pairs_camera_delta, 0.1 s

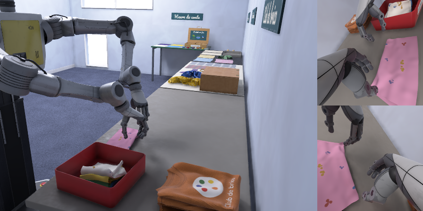R -116 131 1138, -11 95 30, 89 -4 45, 47, tips 13 19 134, 25 83 135, 6 83 135, -12 83 131. L -111 69 1315, -8 92 39, -52 -37 77, 47, tips 13 -19 134, 25 -82 135, 7 -82 135, -11 -83 131. Base. Camera 586, 3 -94 -33

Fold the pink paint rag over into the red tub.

R: position x=-2 y=-5 z=+10 rotation rx=+1.3 ry=-7.6 rz=-3.9 grip=+1 thumb thumb_x=+0 thumb_y=+0 thumb_z=+0 index index_x=+0 index_y=+0 index_z=+0 middle middle_x=+0 middle_y=+0 middle_z=+0 ring ring_x=+0 ring_y=+0 ring_z=+0 | L: position x=-18 y=+0 z=-5 rotation rx=-1.8 ry=+7.5 rz=+2.6 grip=+1 thumb thumb_x=+0 thumb_y=+0 thumb_z=+0 index index_x=+0 index_y=+0 index_z=+0 middle middle_x=+0 middle_y=+0 middle_z=+0 ring ring_x=+0 ring_y=+0 ring_z=+0
